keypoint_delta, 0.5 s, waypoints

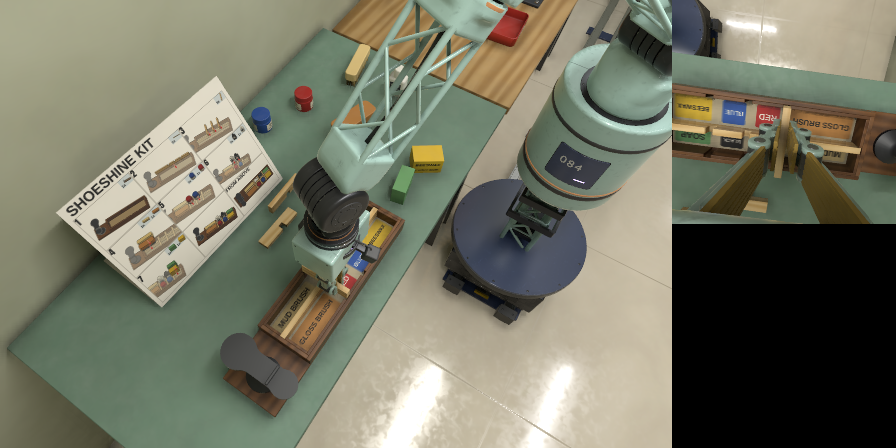R -6 912 366, 0 100 0, -55 0 -83, 10. Camera 1814, 0 88 48, 100 0 0

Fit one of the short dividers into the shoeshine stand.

R500525500494500491506500508
